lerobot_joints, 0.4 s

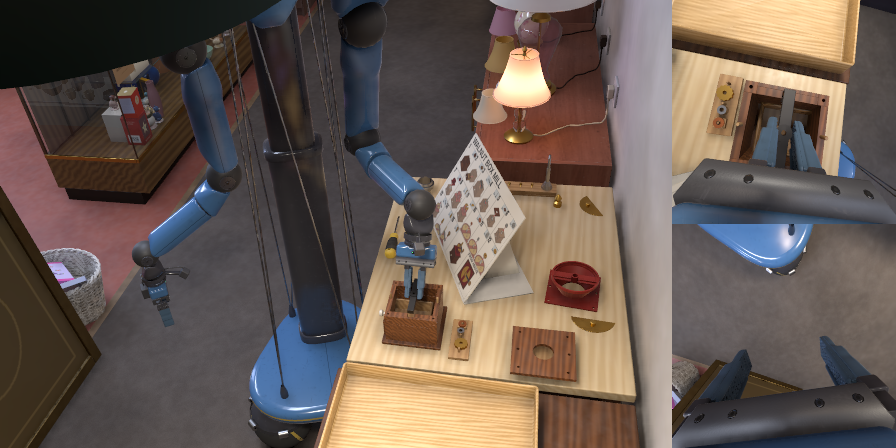R joints 78 -10 71 0 -62 0, 131 -449 726, 0 0 -100, 98 22 0, 94. L joints 17 -17 109 19 -71 139, 418 248 920, 45 -19 -87, -36 -93 2, 21. Torso joints 831. Base. Camera 1626 31 2111, -79 3 -61, 12 99 -10
{"right_j1.pos": 77.5, "right_j2.pos": -9.7, "right_j3.pos": 71.5, "right_j4.pos": 0.0, "right_j5.pos": -61.6, "right_j6.pos": -0.3, "right_grip.pos": 100, "left_j1.pos": 17.4, "left_j2.pos": -16.6, "left_j3.pos": 109.3, "left_j4.pos": 19.5, "left_j5.pos": -70.9, "left_j6.pos": 139.0, "left_grip.pos": 22, "t1.pos": 831.0, "forward.pos": 0.0, "left.pos": 0.0, "turn_left.pos": 0.0}

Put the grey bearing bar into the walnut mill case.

{"right_j1.pos": 77.5, "right_j2.pos": -9.6, "right_j3.pos": 71.4, "right_j4.pos": 0.0, "right_j5.pos": -61.6, "right_j6.pos": -0.3, "right_grip.pos": 100, "left_j1.pos": 17.1, "left_j2.pos": -16.6, "left_j3.pos": 109.0, "left_j4.pos": 19.2, "left_j5.pos": -70.5, "left_j6.pos": 139.2, "left_grip.pos": 1, "t1.pos": 831.0, "forward.pos": -0.1, "left.pos": 0.0, "turn_left.pos": 0.0}
